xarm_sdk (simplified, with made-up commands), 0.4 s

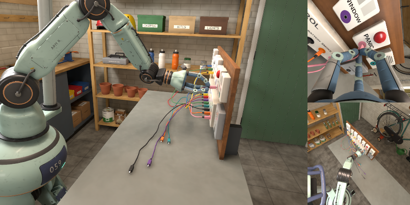R 607 303 228, 99 -2 -16, 7 -86 50, 4, tips 0 -10 147, 9 5 147, -8 5 147. Base. Camera 563 -560 477, -19 91 -36, 98 21 3
arm.set_servo_cartesian([607.1, 302.7, 228.2, 108.1, -58.1, 73.3])
arm.set_gripper_position(23)
arm.move_thumb(0.0, -9.5, 147.1)
arm.move_index(9.0, 5.5, 147.1)
arm.move_middle(-8.4, 4.9, 146.7)
base.move(0.0, 0.0, 0.0)

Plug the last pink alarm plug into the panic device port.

arm.set_servo_cartesian([607.6, 302.6, 228.0, 108.2, -58.1, 73.3])
arm.set_gripper_position(83)
arm.move_thumb(0.0, 10.8, 134.6)
arm.move_index(-16.2, -9.7, 128.0)
arm.move_middle(15.4, -8.7, 128.7)
